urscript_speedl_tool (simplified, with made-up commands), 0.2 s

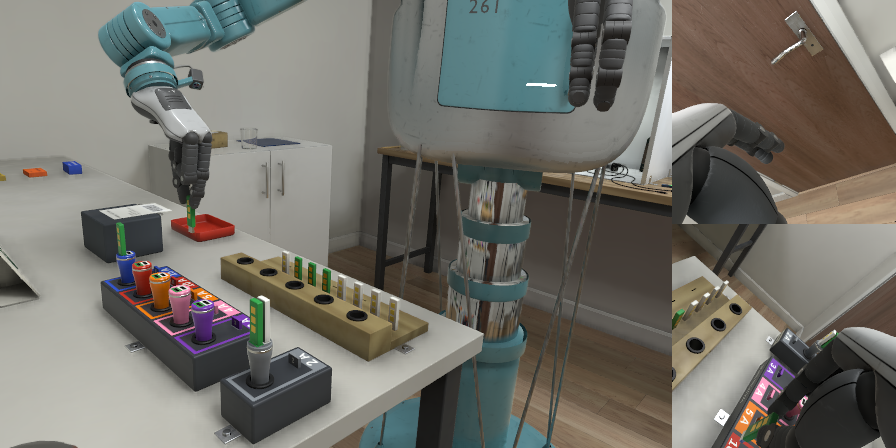R -183 156 639, 1 100 0, 66 -1 -75, 1, tips 15 35 124, 16 57 126, 7 45 62. L 207 3 437, 0 100 0, 39 0 92, 96, tips 15 12 123, 21 -106 124, 4 -106 125. Base. Camera 313, 1 28 96, 100 -4 0

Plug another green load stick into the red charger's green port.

right: speedl(in_tool([-0.178, 0.024, 0.007, -0.02, -0.02, 0.06]), a=5)
right: rq_move(254)
right: set_thumb([0.000, 0.000, 0.000])
right: set_index([0.000, 0.000, 0.000])
right: set_middle([0.000, 0.000, 0.000])
left: speedl(in_tool([0.000, 0.000, 0.000, 0.00, 0.00, 0.00]), a=5)
left: rq_move(0)
left: set_thumb([0.000, 0.000, 0.000])
left: set_index([0.000, 0.000, 0.000])
left: set_middle([0.000, 0.000, 0.000])
set_base([0.000, 0.000, 0.00])
